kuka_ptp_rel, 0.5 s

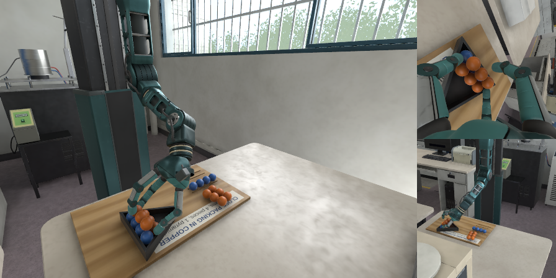R joints 17 -6 80 -37 -41 153, 325 -242 73, -20 -77 -61, -91 -7 40, 74, tips 0 -57 152, 18 10 152, -50 29 153. Torso joints 809. Base. Camera 656 -467 396, -51 79 -35, 84 55 1

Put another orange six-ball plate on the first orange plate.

PTP_REL {A1 -1.59, A2 -0.51, A3 1.92, A4 -0.02, A5 -2.02, A6 0.61}
GRIP(105.0)
SET_thumb({thumb_x 0.0, thumb_y 0.9, thumb_z 0.1})
SET_index({index_x 17.9, index_y 9.7, index_z 0.1})
SET_middle({middle_x -1.2, middle_y 1.0, middle_z -0.7})
